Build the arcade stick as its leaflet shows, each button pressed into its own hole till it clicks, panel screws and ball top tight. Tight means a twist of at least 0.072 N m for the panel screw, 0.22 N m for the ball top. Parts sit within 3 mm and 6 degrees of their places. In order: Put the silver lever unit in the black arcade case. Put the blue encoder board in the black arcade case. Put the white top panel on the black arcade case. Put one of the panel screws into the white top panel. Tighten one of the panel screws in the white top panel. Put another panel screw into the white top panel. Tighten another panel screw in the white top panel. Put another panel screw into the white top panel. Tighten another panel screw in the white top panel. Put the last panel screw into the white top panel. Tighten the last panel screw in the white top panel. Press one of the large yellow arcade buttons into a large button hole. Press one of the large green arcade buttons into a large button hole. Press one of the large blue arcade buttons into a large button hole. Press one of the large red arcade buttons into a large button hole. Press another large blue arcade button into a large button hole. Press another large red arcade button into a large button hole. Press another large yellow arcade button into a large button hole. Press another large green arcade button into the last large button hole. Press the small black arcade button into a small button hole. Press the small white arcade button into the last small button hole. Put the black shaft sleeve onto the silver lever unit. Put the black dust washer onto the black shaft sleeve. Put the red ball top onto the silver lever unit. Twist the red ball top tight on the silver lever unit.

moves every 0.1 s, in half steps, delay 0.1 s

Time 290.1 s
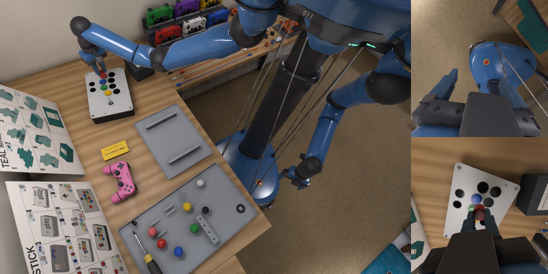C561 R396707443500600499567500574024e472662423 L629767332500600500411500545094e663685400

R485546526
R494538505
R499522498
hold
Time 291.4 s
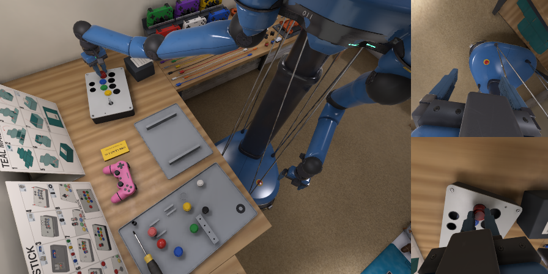C561 R392720450500600500567500574024e468654427 L629767332500600500411500545094e663685400

R500524500
R502520499
R499522498
hold
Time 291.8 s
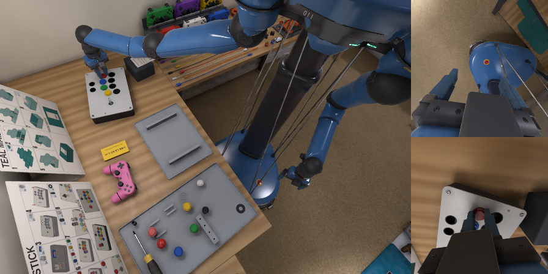C561 R392724450499600500567500574024e467652427 L629768332500600500411500545094e663685400

R500520500
R500506500
R500494500
R499490498
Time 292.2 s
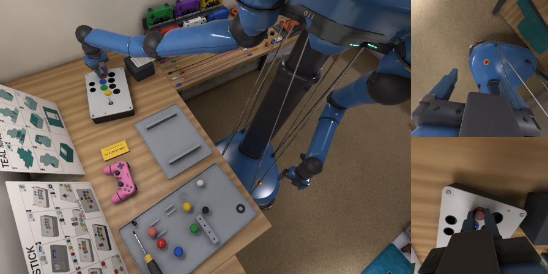C561 R392724450499600500567500574024e467653427 L629768332500600500411500545094e663685400

hold
R499490498
hold
R500490500501500502510
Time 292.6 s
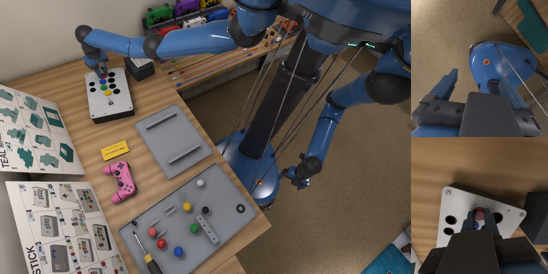C561 R392724450500600500567500574024e468654427 L629767332500600500411500545094e663685400

R500490500501500502506
hold
R502492499
R502498499
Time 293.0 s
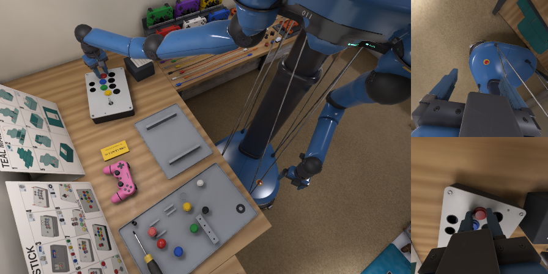C561 R392722450499600500567500574030e468654427 L629767332500600500411500545094e663685400

R500486500
R502470496
R516462473
R532462444500498500500
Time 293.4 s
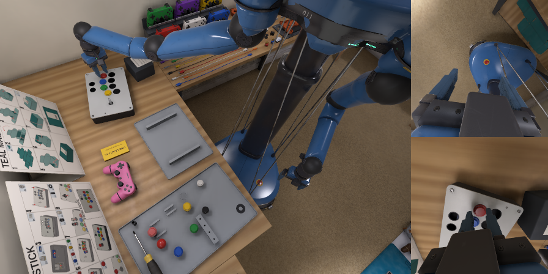C561 R392719450499600500567500574030e469655426 L629767332500600500411500545094e663685400

R542476417500496500500
R548492396499494498500
R548502386499494498500
R541502384499494498500
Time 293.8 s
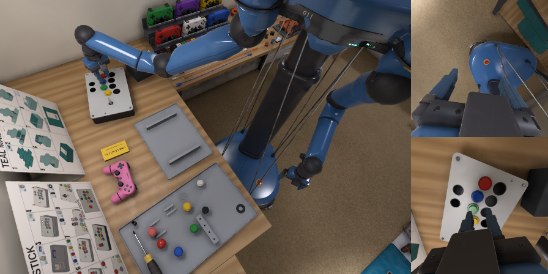C561 R400713433499600500565501576030e477670417 L629767332500600500411500545094e663685400

R527502380499494498500
R513502376499494498500
R506502374499494498500
R508502376499494498500
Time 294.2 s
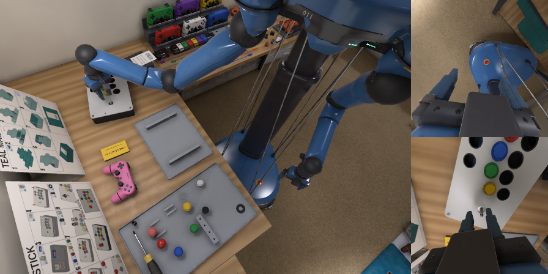C561 R406713407499600500562501579030e483678405 L629767332500600500411500545094e663685400

R512500378500496500500
R516500379500496500500
R521500380500494500500
R526498382
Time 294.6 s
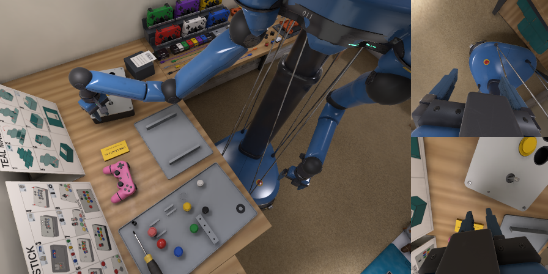C561 R409713380499600500559500581030e485678393 L629767332500600500411500545094e663685400

R532498384499496498500
R538500384499494498500
R545500386
R550500389498496501500
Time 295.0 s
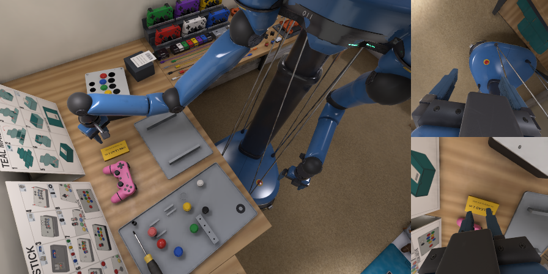C561 R416713354500600500556500583030e487678381 L629767332500600500411500545094e663685400

R556500393498494501500
R560498394
R564498396499496498500
R569500399499496498500
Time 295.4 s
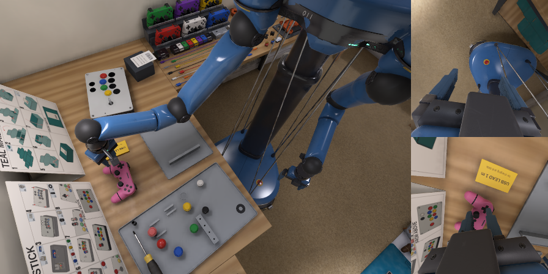C561 R428713330499600500553500585030e493678371 L629767332500600500411500545094e663685400

R576500404500496500500
R581500410500494500500
R585498415499494498500
R589498417499496498500
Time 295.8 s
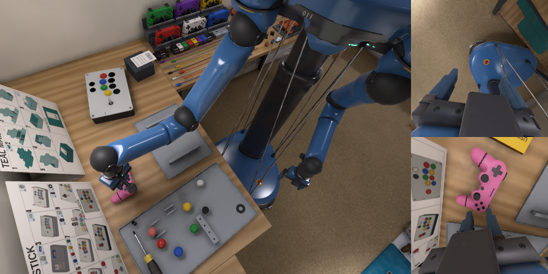C561 R445713308499600500550500587030e500678361 L629767332500600500411500545094e663685400

R592500420498496501500
R596500424498494501500
R597500429499494498500
R596498427499494498500
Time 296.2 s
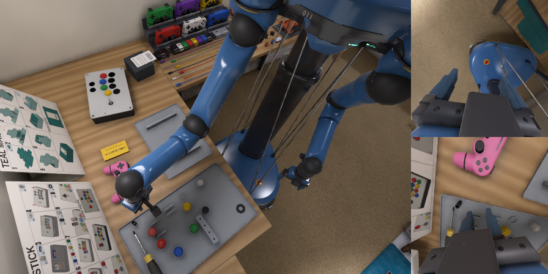C561 R465713290499600500546501589030e509678353 L629767332500600500411500545094e663685400

R588498418500494500500
R580500409500494500500
R572500402499494498500
R562504400499494498500
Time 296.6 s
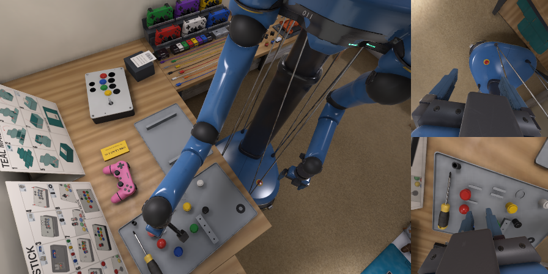C561 R485713272499600500542500591030e517673343 L629767332500600500411500545094e663685400

R547526416
R532550442
R514554470497498500500
R502544490
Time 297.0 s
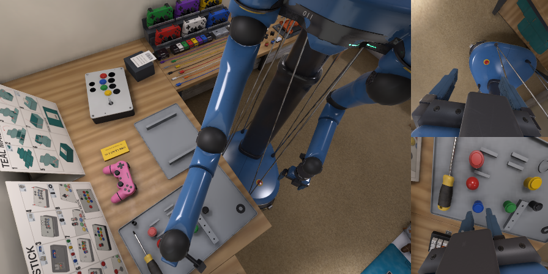C561 R496719254499600501540500592030e521660330 L629767332500600500411500545094e663685400

R497526500
R498508501500500500500
hold
hold
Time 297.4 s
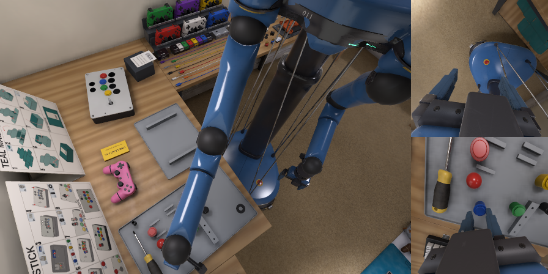C561 R497726253500600500539500592030e521658329 L629767332500600500411500545094e663685400

R498510501
R500518503
R500520503
R498518501
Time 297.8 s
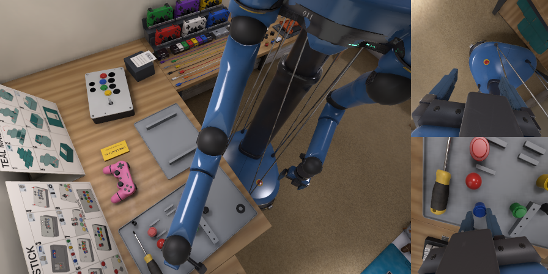C561 R497727253499600500539500592030e521658329 L629767332500600500411500545094e663685400

R500512500
hold
R500500500
R500500500500498500485
